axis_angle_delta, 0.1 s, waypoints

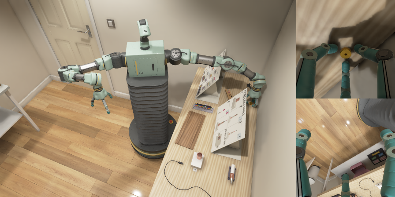R 343 -301 1067, 0 0 -100, 0 100 0, 142, tips 0 -82 147, 71 41 147, -71 41 147. L 173 827 816, 2 3 -100, -68 73 1, 40, tips 0 28 147, 24 -13 147, -25 -14 147. Base. Camera 1273 92 2101, -68 -6 -73, 0 100 -8

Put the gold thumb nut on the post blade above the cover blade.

right position: 0.0 0.0 0.0
left position: 0.1 0.0 0.0; rotation: 0.50 -0.86 -0.09 0.1; gripper: 4.1; thumb: 0.0 0.0 0.0; index: 0.0 0.0 0.0; middle: 0.0 0.0 0.0
base: 0.0 0.0 0.0
